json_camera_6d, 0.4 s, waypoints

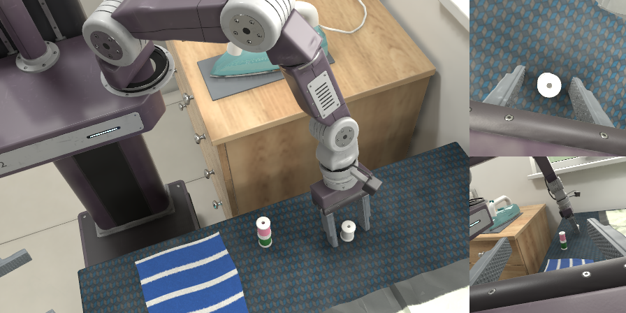R -300 196 738, 83 -46 33, 56 61 -56, 110. L 233 153 1012, 24 77 59, -89 42 -19, 65. Camera 954, -10 -58 -81
{"right": {"position": [-0.300, 0.196, 0.738], "rotation": [-0.060, -0.645, -0.762, 0.561, 0.609, -0.560], "gripper": 0.110}, "left": {"position": [0.233, 0.153, 1.012], "rotation": [0.389, 0.482, -0.785, -0.891, 0.415, -0.185], "gripper": 0.065}}

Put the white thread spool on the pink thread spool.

{"right": {"position": [-0.300, 0.196, 0.738], "rotation": [-0.061, -0.646, -0.761, 0.561, 0.609, -0.561], "gripper": 0.110}, "left": {"position": [0.233, 0.153, 1.012], "rotation": [0.389, 0.484, -0.784, -0.891, 0.415, -0.186], "gripper": 0.024}}
